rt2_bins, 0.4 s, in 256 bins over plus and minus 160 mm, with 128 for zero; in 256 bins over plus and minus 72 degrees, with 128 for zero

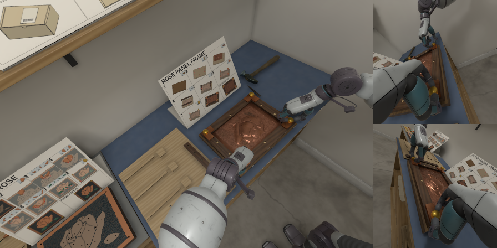R 529 -219 847, 2 4 -100, 56 82 5, 9, tips 24 37 133, 26 78 135, 9 54 83. L 487 108 847, 3 -4 -100, -37 93 -5, 9, tips 25 -37 133, 26 -78 135, 9 -54 83. Base. Camera 341 328 1607, 52 -16 -84, -52 -84 -16

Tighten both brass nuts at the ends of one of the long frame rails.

0 128 127 128 128 128 80 255 128 128 128 128 128 128 128 128 127 128 127 128 128 128 81 255 128 128 128 128 129 128 128 127 125 128 128 128
